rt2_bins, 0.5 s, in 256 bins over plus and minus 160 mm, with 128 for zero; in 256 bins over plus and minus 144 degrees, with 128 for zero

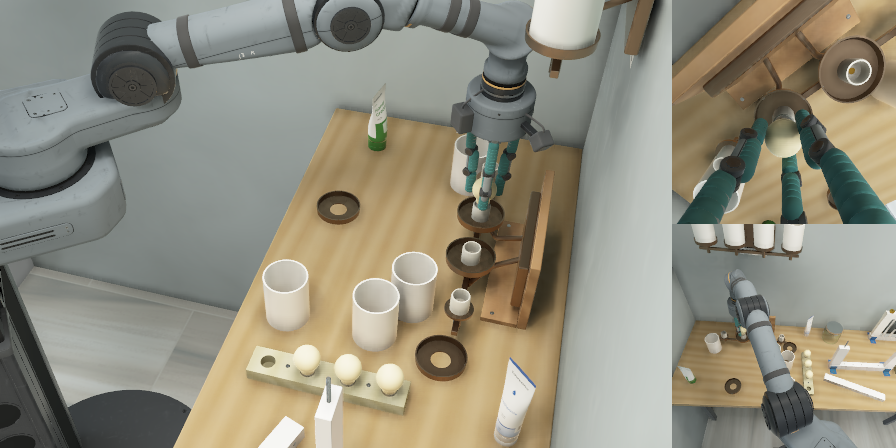R 709 -114 124, -1 0 -100, -53 -85 0, 37. Camera 120 -940 1010, 26 67 -70, 93 -37 0

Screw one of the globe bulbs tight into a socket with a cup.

0 128 128 128 128 128 128 151
